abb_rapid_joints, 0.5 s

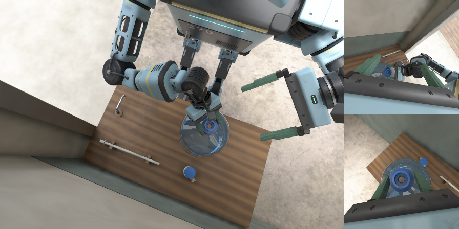R joints 79 10 -69 119 40 -88 -144, 407 98 332, 35 48 -80, 81 -58 1, 64. L joints 96 51 -24 131 -82 83 41, 409 155 620, 43 -70 -57, -67 -67 33, 110. Torso joints 423. Base. Camera 578 15 1053, -22 -8 -97, -34 94 0
T_ROB_R: MoveAbsJ [79.4,10.1,-68.7,119.4,39.5,-88.4,-144.1], vmax, fine, tool0;
T_ROB_R: g_MoveTo 64.4;
T_ROB_L: MoveAbsJ [96.1,51.4,-24.2,130.6,-82.1,83.1,41.4], vmax, fine, tool0;
T_ROB_L: g_MoveTo 110.0;
Set_torso [422.7];
Set_base [0.0,0.0,0.0];

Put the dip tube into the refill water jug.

T_ROB_R: MoveAbsJ [80.8,9.9,-68.0,120.5,40.9,-90.4,-143.5], vmax, fine, tool0;
T_ROB_R: g_MoveTo 83.6;
T_ROB_L: MoveAbsJ [96.0,51.4,-24.2,130.6,-82.1,83.0,41.4], vmax, fine, tool0;
